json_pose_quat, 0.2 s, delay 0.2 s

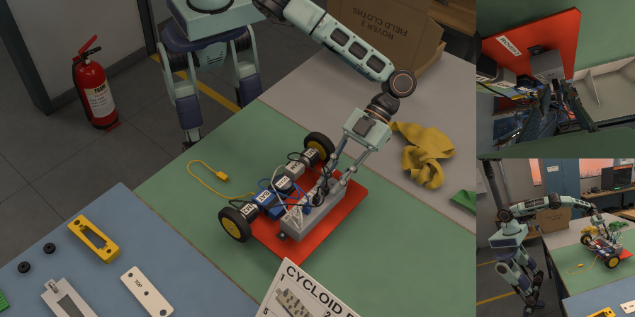R 747 1 121, 28 -76 -58, 94 35 0, 26. Base. Camera 1275 -473 1029, -59 26 -77, 43 90 -2
{"arm": {"position": [0.747, 0.001, 0.121], "rotation": [0.375, 0.507, 0.731, -0.261], "gripper": 0.026}, "base": [0.000, 0.000, 0.000]}

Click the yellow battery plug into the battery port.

{"arm": {"position": [0.736, 0.008, 0.150], "rotation": [0.368, 0.528, 0.725, -0.246], "gripper": 0.036}}
